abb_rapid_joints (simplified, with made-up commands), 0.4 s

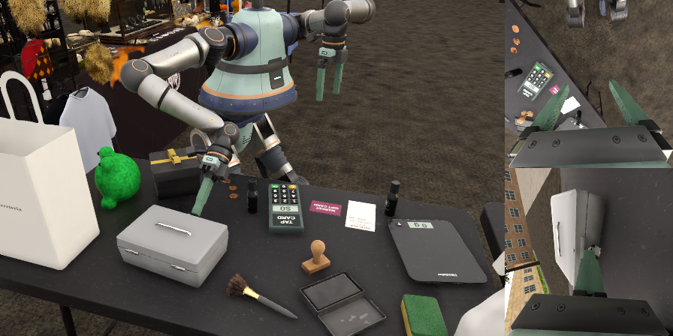R joints 56 85 -90 114 20 -84 32, 368 -570 64, 28 -75 -59, -20 56 -80, 0. L joints 108 -2 -90 76 -72 94 -102, 404 -73 259, 0 0 -100, 0 100 0, 80. Torso joints 252. Camera 1018 -1052 645, -60 63 -50, 72 69 0
T_ROB_R: MoveAbsJ [56.5,84.5,-90.1,114.4,19.9,-83.5,31.7], v10, fine, tool0;
T_ROB_R: g_MoveTo 0.0;
T_ROB_L: MoveAbsJ [108.2,-2.0,-89.6,75.8,-72.3,94.1,-101.5], v10, fine, tool0;
T_ROB_L: g_MoveTo 80.0;
Set_torso [251.7];

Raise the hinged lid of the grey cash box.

T_ROB_R: MoveAbsJ [55.0,82.9,-90.9,111.2,18.7,-81.2,33.1], v50, fine, tool0;
T_ROB_R: g_MoveTo 0.3;
T_ROB_L: MoveAbsJ [108.2,-2.0,-89.6,75.7,-72.3,94.1,-101.5], v10, fine, tool0;
